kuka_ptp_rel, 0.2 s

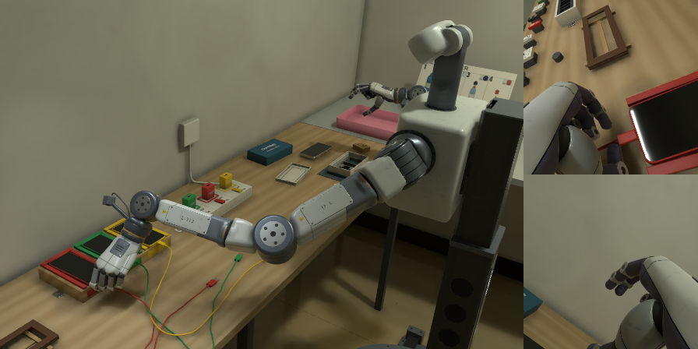R joints -21 42 53 114 90 -48 -32, 458 -520 222, 70 11 -70, 70 10 71, 69, tips 15 5 124, 23 88 126, 6 89 125, -10 40 66, -22 40 59. L joints 47 46 -24 54 13 -81 90, 616 652 37, 22 2 -98, 10 -99 0, 10, tips 18 -29 106, 18 -63 108, 6 -44 74, -10 -40 66, -22 -39 59. Torso joints 655. Base. Camera -247 1421 894, 45 -78 -44, -85 -52 5

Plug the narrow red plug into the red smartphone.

R: PTP_REL {A1 -0.06, A2 -0.26, A3 -0.08, A4 0.05, A5 0.02, A6 0.08, A7 -0.28}
R: GRIP(68.5)
L: PTP_REL {A1 0.58, A2 1.55, A3 -0.85, A4 2.28, A5 1.57, A6 -2.06, A7 -0.04}
L: GRIP(9.3)
L: SET_thumb({thumb_x 0.6, thumb_y -1.4, thumb_z -0.3})
SET_torso({t1 2.1})
